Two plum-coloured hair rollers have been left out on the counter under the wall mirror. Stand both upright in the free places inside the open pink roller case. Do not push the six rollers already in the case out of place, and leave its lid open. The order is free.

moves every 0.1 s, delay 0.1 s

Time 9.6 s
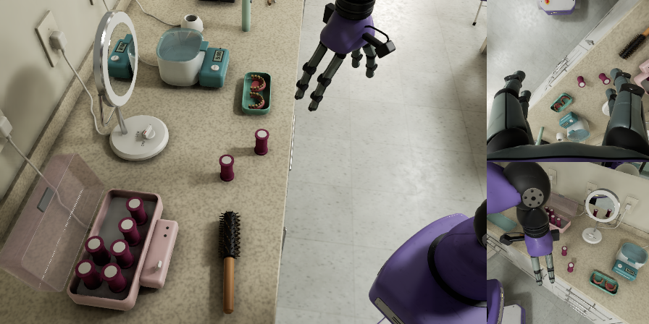C552 R544630401500600500420500440126t518426647i518574647m482574647r482426647e608566348

hold
R496502502500499500500t500506500i500494500m500494500r500506500
R489506505500496501500t500512500i500489500m500489500r500511500
R481511510501492502500t500511500i500489500m500489500r500511500
R474517513502488502500t500509499i500490499m500490499r500510499
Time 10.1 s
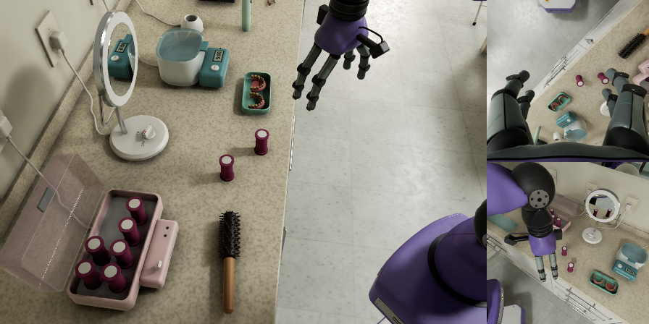C552 R539633403498600501424499435110t518437647i518563647m482563647r482437647e605567351

R472520514502485503500t500506500i500489500m500489500r500511500
R474521513502484504500t500505500i500489500m500489500r500511500
R479521512502484504500t500505500i500488500m500488500r500512500
R480522511502483504500t500507500i500489500m500489500r500511500
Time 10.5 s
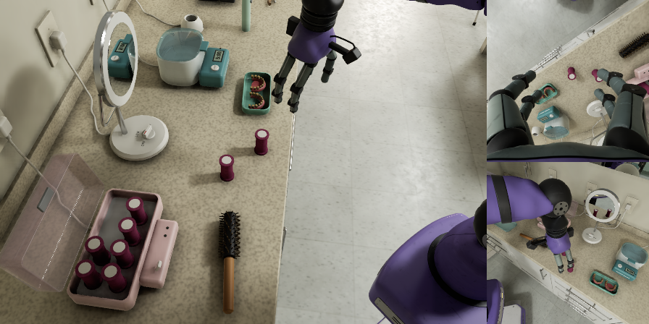C552 R527643409494600502442498419089t518445647i518550647m482550647r482450647e597569358

R481523510502483504500t500508500i500489500m500489500r500511500
R483524509502484503500t500508500i500488500m500488500r500512500
R484527508503484503500t500509500i500488500m500488500r500512500
R484530508503483504500t500509500i500489500m500489500r500511500
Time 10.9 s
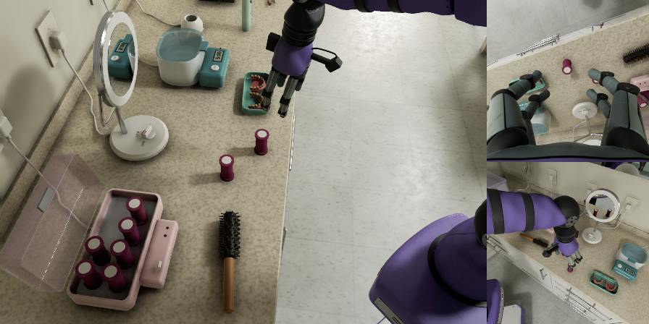C552 R519654413488599503465499406065t518455647i518536647m482536647r482464647e592572364

R485533508502484504500t500509500i500495500m500495500r500505500
R486537507501486503500t500511500i500496500m500496500r500504500
R489533506501490502500t500504500i500493499m500493499r500507499
R493525504t500515496i500475492m500475492r500525492
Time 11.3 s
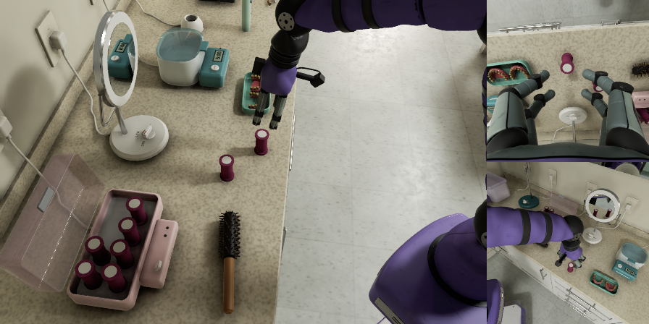C552 R513669417484599502486500401046t518467647i518528647m482528647r482472647e587576371

R496515502t500504500i500501500m500501500r500499500
R498507500
R500502500i500513503m500513503r500487503
Ri500505501m500505501r500495501
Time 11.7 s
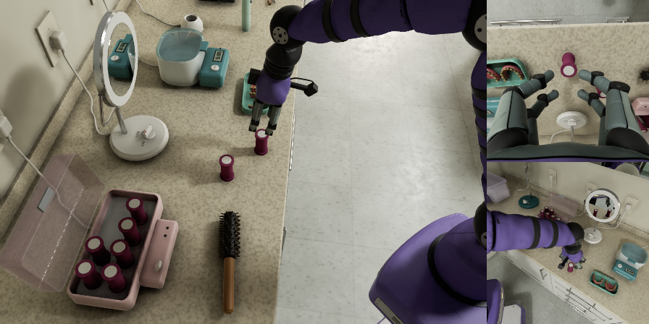C552 R512674417483599502486500401040t518471647i518527646m482527646r482473646e585577373

hold
hold
hold
R500501500t500501500i500499500m500499500r500501500
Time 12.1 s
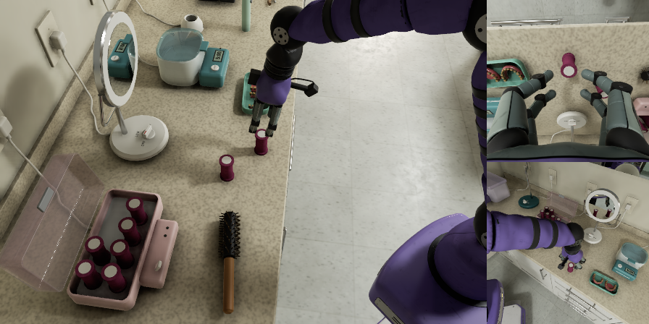C552 R512674417483599502486500401042t518471647i518529647m482529647r482471647e585577373

R500508499500500501500t500502500i500498500m500498500r500502500
R500516498t500504499i500494499m500494499r500506499
R500521499t500501500i500499500m500499500r500501500
R500522499t500504499i500495499m500495499r500505499
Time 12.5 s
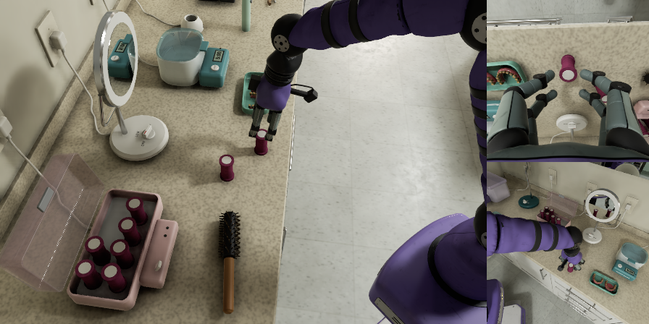C552 R512680417482598502486500401036t518474646i518525646m482525646r482475646e584578375

R501519499t500501500i500500501m500500501r500500501
R501514500t500503499i500495499m500495499r500505499
R500510500t500501500i500499500m500499500r500501500
R500507500i500498499m500498499r500502499
